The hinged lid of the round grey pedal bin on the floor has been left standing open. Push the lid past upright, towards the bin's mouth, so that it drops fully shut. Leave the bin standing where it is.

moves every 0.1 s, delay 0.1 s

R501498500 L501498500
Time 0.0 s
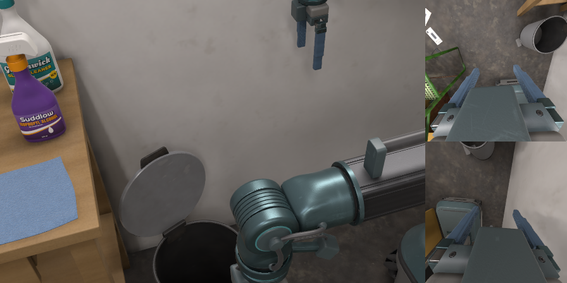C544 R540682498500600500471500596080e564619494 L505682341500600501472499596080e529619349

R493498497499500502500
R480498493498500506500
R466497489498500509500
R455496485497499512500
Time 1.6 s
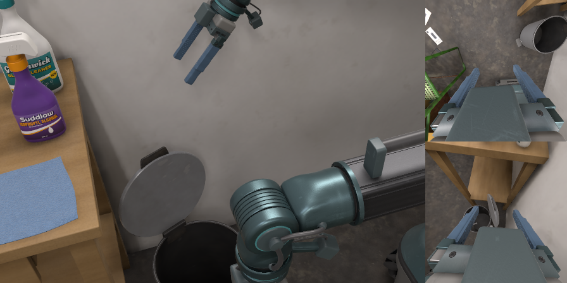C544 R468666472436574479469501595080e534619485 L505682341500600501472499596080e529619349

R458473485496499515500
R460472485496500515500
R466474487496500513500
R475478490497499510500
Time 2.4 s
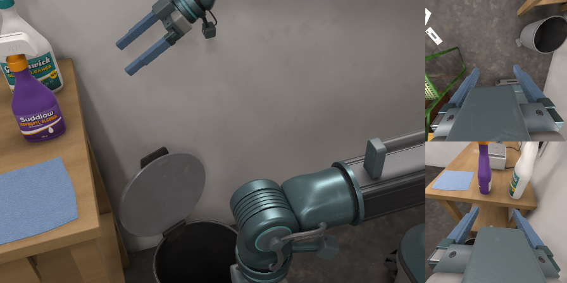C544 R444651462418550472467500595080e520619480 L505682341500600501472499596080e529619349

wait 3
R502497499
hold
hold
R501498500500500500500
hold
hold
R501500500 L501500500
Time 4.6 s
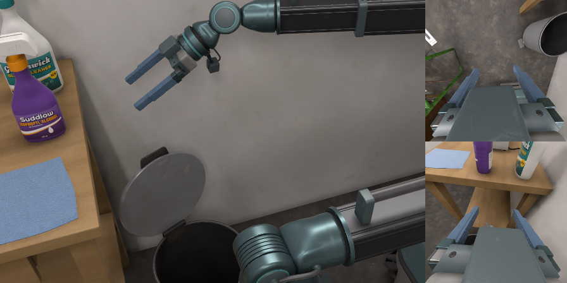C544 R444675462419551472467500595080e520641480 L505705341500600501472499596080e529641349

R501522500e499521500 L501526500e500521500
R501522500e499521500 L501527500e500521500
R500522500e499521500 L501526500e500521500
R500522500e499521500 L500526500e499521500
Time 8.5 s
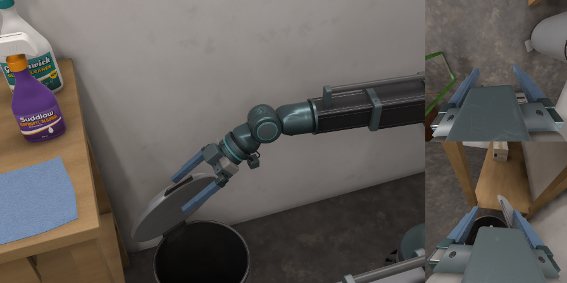C544 R465727435423559474468500595080e536690458 L505753341500600501472499596080e529690349

R520503473501499497500
R519503475501500497500
R517503479500500497500
R512502484500500498500
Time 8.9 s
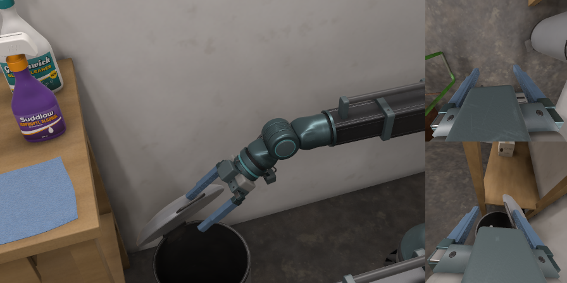C544 R474729424426562475467500595080e543690448 L505753341500600501472499596080e529690349

R506500492
hold
hold
R500498501
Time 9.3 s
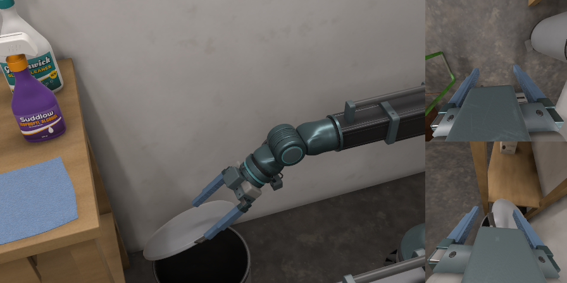C544 R476729421426563475468500595080e546690444 L505753341500600501472499596080e529690349

hold
hold
R499498501
hold
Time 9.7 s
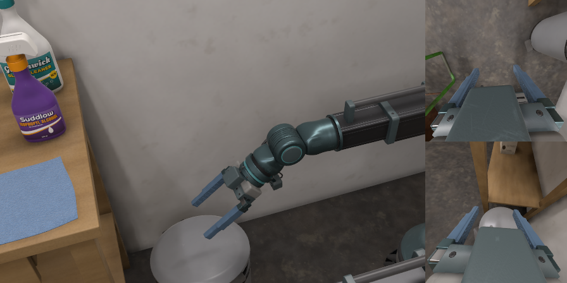C544 R476729422426563475467500595080e546690445 L505753341500600501472499596080e529690349

hold
hold
R509496502500500501500
R517494504499500502500
R525492506499500503500
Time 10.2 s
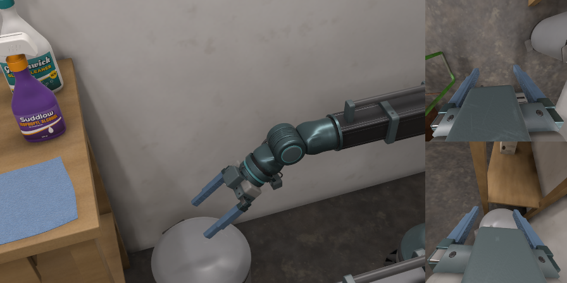C544 R477729422426562475468500595080e547690445 L505753341500600501472499596080e529690349

R530490507499500504500
R533489507499500505500
R533489507498500505500
R527490506498500504500
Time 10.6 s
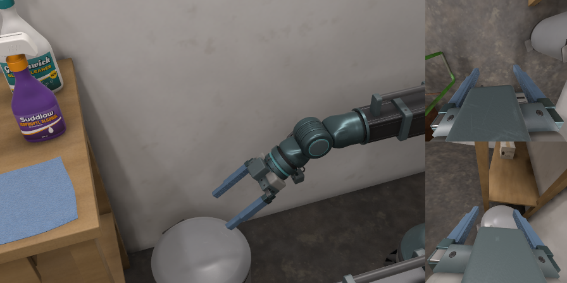C544 R489726425422557474468500595080e561690449 L505753341500600501472499596080e529690349

R519493505499500503500
R510496503
hold
R501498500
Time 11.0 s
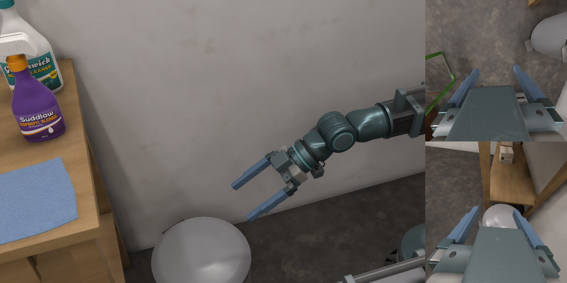C544 R498723428420553472468500595080e572690452 L505753341500600501472499596080e529690349

hold
hold
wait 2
R501498499
hold
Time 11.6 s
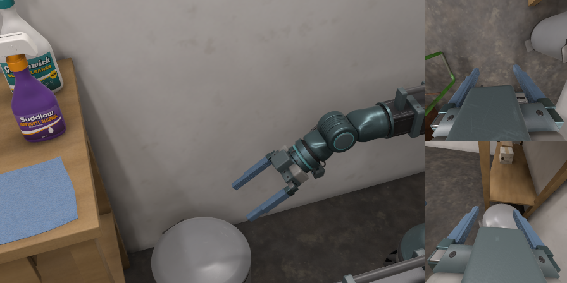C544 R498723428420553472468500595080e572690452 L505753341500600501472499596080e529690349

hold
hold
hold
hold
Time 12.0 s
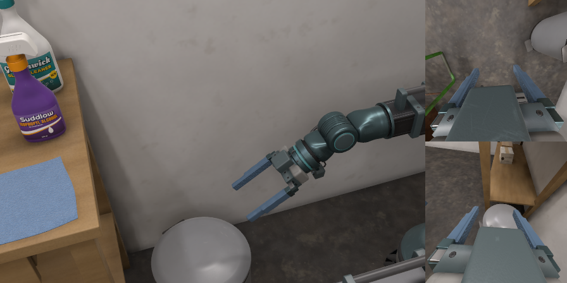C544 R498723427420553472467500595080e572690452 L505753341500600501472499596080e529690349

hold
hold
hold
hold
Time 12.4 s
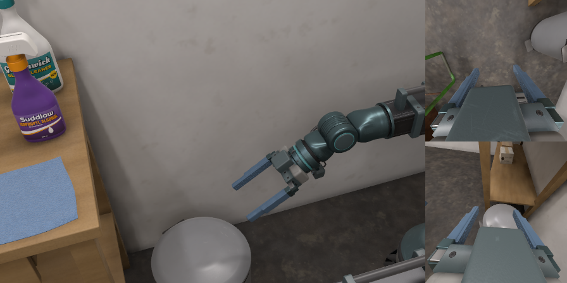C544 R498723427420553472468500595080e572690452 L505753341500600501472499596080e529690349

done
